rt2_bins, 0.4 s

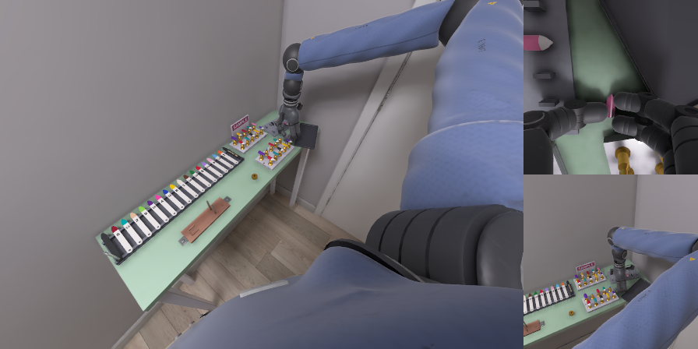R 729 -452 4, 0 0 -100, -98 -22 0, 5, tips 0 -15 158, 15 12 160, -15 13 160. Base. Camera 126 -40 572, 58 -27 -77, -42 -91 0

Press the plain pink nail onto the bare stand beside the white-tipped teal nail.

0 128 128 132 128 128 128 253 128 128 128 128 127 127 128 127 128 128 128 128
